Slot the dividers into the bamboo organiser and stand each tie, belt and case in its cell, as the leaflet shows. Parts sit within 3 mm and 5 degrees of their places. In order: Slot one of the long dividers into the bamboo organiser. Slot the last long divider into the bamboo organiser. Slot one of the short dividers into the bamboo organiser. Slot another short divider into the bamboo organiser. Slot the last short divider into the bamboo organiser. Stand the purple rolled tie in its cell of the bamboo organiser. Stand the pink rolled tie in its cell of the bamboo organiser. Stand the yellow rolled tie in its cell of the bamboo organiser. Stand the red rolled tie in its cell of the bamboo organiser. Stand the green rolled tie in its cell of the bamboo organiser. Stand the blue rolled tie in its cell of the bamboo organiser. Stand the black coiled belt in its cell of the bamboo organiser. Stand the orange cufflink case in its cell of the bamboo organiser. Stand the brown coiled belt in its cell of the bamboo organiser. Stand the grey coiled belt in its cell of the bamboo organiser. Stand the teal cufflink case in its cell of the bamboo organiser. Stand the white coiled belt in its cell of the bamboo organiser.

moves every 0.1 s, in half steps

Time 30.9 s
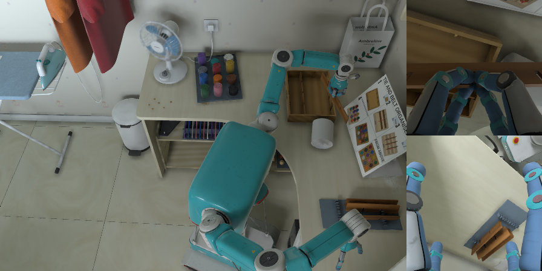C555 R599836360499600500521500598126t500427623i572500623m500572623r428500623e536789328 L640866569500600500583500445004t500508622i508500623m500491623r491500623e568810570

L494502609500530500500t499478484m498532472
L494514604501528499500t499478484m498532472
L493534592501526499500t499478484m498532472
L494546568501520501500t499478484m498532472
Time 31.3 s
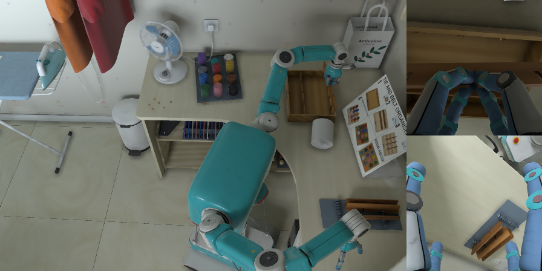C555 R599836360499600500521500598126t500427623i572500623m500572623r428500623e536789328 L639870591500600500570500429004t500508622i508500623m500491623r491500623e569811570

L497546538t499478484m498532472
L499532513500504500500t499478484m498532472
L499514501t499478484m498532472
Lt499478484m498532472
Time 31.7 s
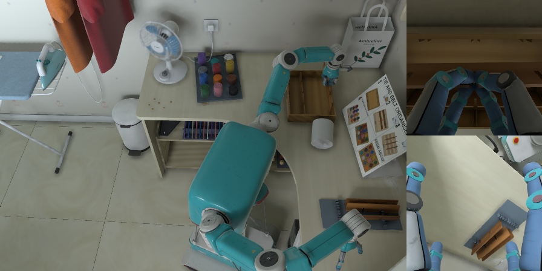C555 R599837360499600500521500598126t500427623i572500623m500572623r428500623e536789328 L639878596500600500567500426004t500508622i508500623m500491623r491500623e572812570

Lt499478484m498532472
Lt499478484m498532472
L483498501t499478484m498532472
L456502500500502500500t499478484m498532472
L445508501499502501500t499478484m498532472e448492512
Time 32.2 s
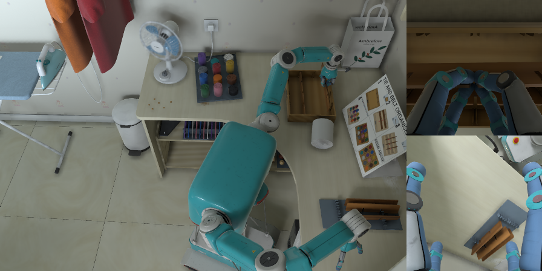C555 R599837360499600500521500598126t500427623i572500623m500572623r428500623e536789328 L635878596500600500566500425004t500508622i508500623m500491623r491500623e568811570

L450518500t499478484m498532472
L470524500t499478484m498532472
L486524500t499478484m498532472
L494524500t499478484m498532472
